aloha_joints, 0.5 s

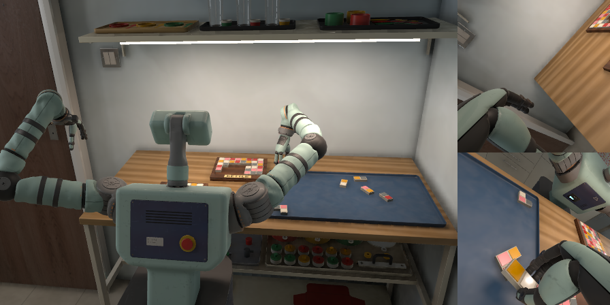R joints 120 70 -92 66 -103 138 5, 586 -311 911, 15 -11 -98, -83 53 -18, 20, tips 13 23 105, 18 55 105, 3 55 105. L joints 115 139 -45 117 159 -114 57, 333 419 1092, 0 0 -100, -100 0 0, 81, tips 13 10 103, 18 -89 104, 3 -90 105. Torso joints 85. Base. Camera -912 -331 1643, 90 15 -41, 15 -99 -3
[1.998, 2.422, -0.793, 2.047, 2.771, -1.997, 0.989, 1.00, 0.013, 0.010, 0.103, 0.018, -0.089, 0.104, 0.003, -0.090, 0.105, 2.101, 1.213, -1.599, 1.154, -1.794, 2.416, 0.093, 0.25, 0.013, 0.023, 0.105, 0.018, 0.055, 0.105, 0.003, 0.055, 0.105, 0.085, 0.000, 0.000, 0.000]

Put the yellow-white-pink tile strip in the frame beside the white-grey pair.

[1.999, 2.422, -0.793, 2.047, 2.771, -1.996, 0.989, 1.00, 0.013, 0.010, 0.103, 0.018, -0.089, 0.104, 0.003, -0.090, 0.105, 1.919, 1.066, -1.196, 1.349, -1.685, 1.887, 1.477, 0.07, 0.014, 0.033, 0.102, 0.018, 0.049, 0.104, 0.003, 0.051, 0.104, 0.085, 0.000, 0.000, 0.000]
